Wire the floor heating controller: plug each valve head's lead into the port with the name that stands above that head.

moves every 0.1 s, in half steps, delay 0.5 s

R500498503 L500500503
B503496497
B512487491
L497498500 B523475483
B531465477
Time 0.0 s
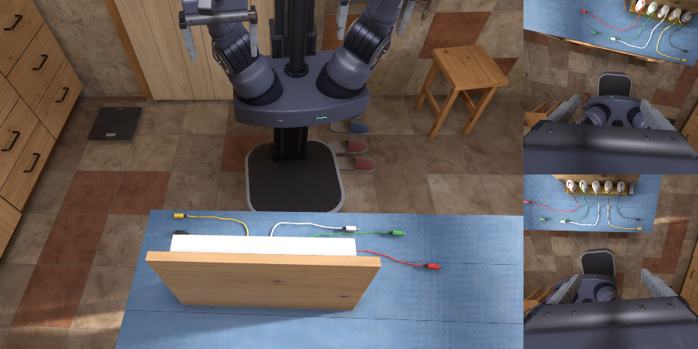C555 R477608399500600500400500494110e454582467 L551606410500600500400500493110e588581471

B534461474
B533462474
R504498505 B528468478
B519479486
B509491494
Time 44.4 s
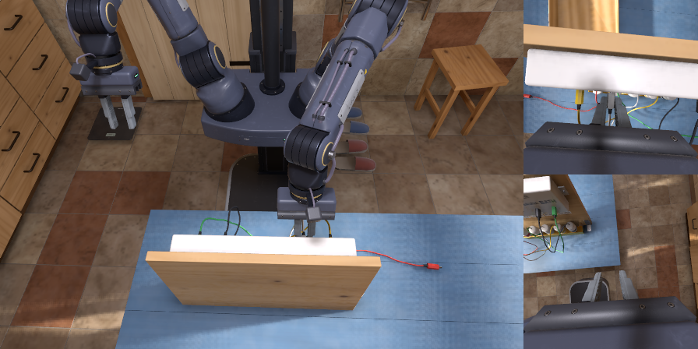C555 R416642385498594466400500505031e421585483 L515674327499594467400500504014e552595411

L502500496
L501500502
L502500503
hold
hold
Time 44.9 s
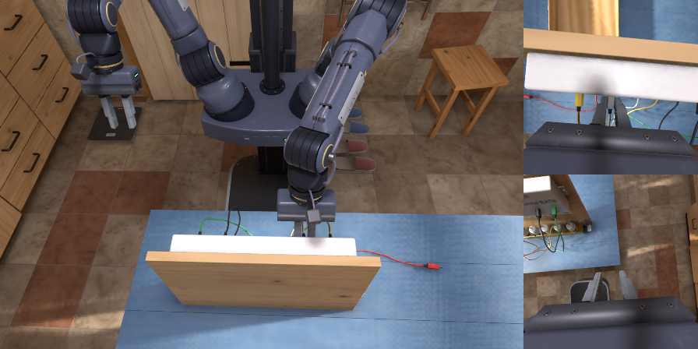C555 R416642385498594466400500505031e421585483 L515674326499594467400500504014e552595411

L501498502500500500518
hold
hold
hold
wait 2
L502494506
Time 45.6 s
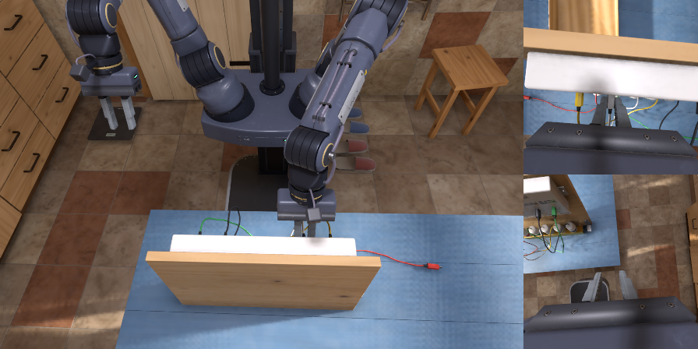C555 R416642385498594466400500505031e421585483 L515674326498594466400500505014e553594411

L505472516
L514450529500496500500
L546454543500482500500
L582474552500466500500
L604500548500458500500
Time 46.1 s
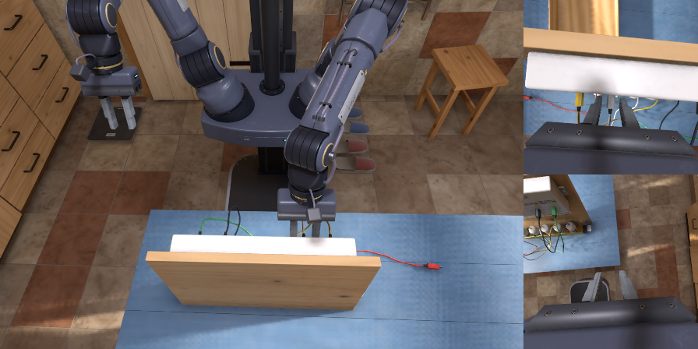C555 R416642385498594466400500505031e421585483 L515674326499594466400500505032e553594412

L615520543500452500500
L618530540500450500500
L617532539500450500500
L618536533500450500500
L616542527500450500500
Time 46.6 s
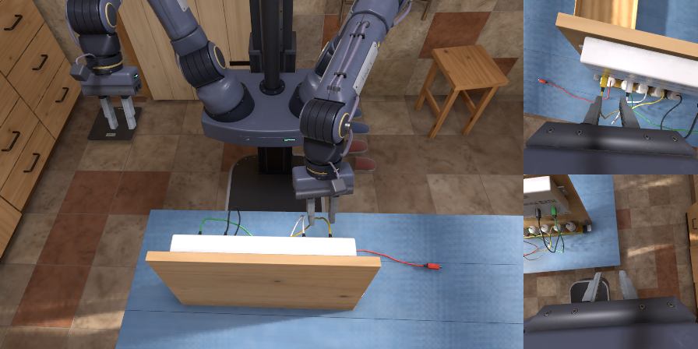C555 R416642385498594466400500505031e421585484 L527665336504594466401500488032e558588422

L611548521500450500500
L611552514502448499500
L608560503502446499500
L603566492499446498500
L592570483499450498500
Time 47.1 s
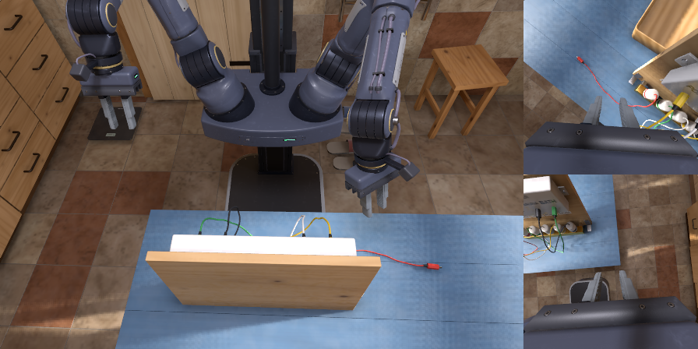C555 R416642385498594466400500505031e421585483 L562676346520594472420499440032e566585431

L583578475500454500500
L567588466500460500500e508566415
L547588463499470498500
L529580465497478500500
L514568468498486501500
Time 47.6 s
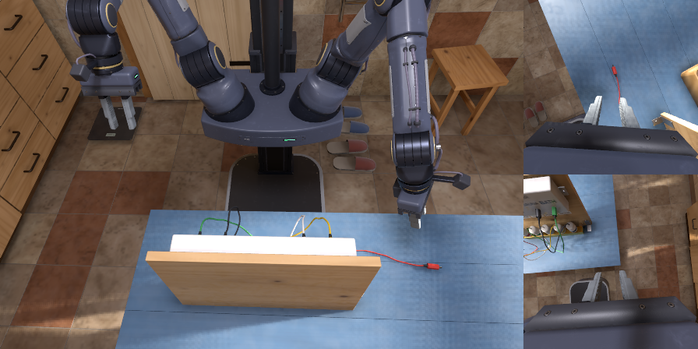C555 R416642385498594466400500505031e421585483 L588691346530594484454500411032e566590421

L502550476500494500500
L500538483500498500500
L499518491
hold
hold
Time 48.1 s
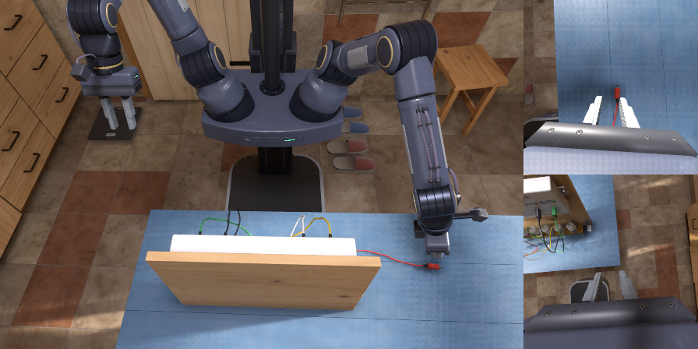C555 R416642385498594466400500505031e421585484 L602715336534594495484500401032e567610398

hold
hold
hold
hold
L506522498499498498500
L512546496
